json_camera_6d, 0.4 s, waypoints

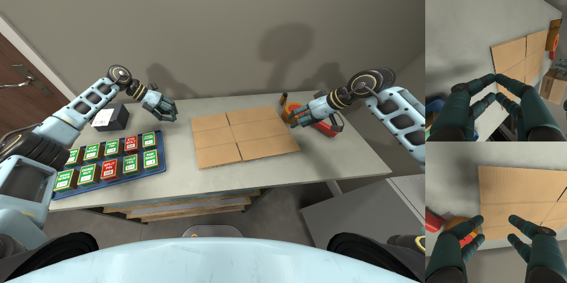R 333 -81 556, -26 29 92, -94 12 -31, 40, tips 19 -28 131, 19 28 131, -19 28 131, -19 -28 131. L -166 -112 608, 67 44 60, 74 -36 -56, 0, tips 19 5 131, 19 -8 130, -19 -7 130, -19 6 130. Base. Head 0 55. Camera 524, 0 -57 -82
{"right": {"position": [0.333, -0.081, 0.556], "rotation": [0.199, 0.948, -0.247, -0.944, 0.119, -0.306], "gripper": 0.040, "thumb": [0.019, -0.028, 0.131], "index": [0.019, 0.028, 0.131], "middle": [-0.019, 0.028, 0.131], "ring": [-0.019, -0.028, 0.131]}, "left": {"position": [-0.166, -0.112, 0.608], "rotation": [0.032, -0.820, 0.572, 0.743, -0.364, -0.562], "gripper": 0.000, "thumb": [0.019, 0.005, 0.131], "index": [0.019, -0.008, 0.130], "middle": [-0.019, -0.007, 0.130], "ring": [-0.019, 0.006, 0.130]}, "base": [0.000, 0.000, 0.000], "head": [0.001, 0.960]}

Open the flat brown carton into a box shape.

{"right": {"position": [0.334, -0.061, 0.584], "rotation": [0.199, 0.948, -0.247, -0.944, 0.118, -0.307], "gripper": 0.040, "thumb": [0.019, -0.028, 0.131], "index": [0.019, 0.028, 0.131], "middle": [-0.019, 0.028, 0.131], "ring": [-0.019, -0.028, 0.131]}, "left": {"position": [-0.166, -0.093, 0.636], "rotation": [0.043, -0.818, 0.573, 0.746, -0.355, -0.564], "gripper": 0.000, "thumb": [0.019, 0.003, 0.130], "index": [0.019, -0.005, 0.129], "middle": [-0.019, -0.003, 0.129], "ring": [-0.019, 0.002, 0.129]}, "base": [0.000, 0.000, 0.000], "head": [0.001, 0.960]}
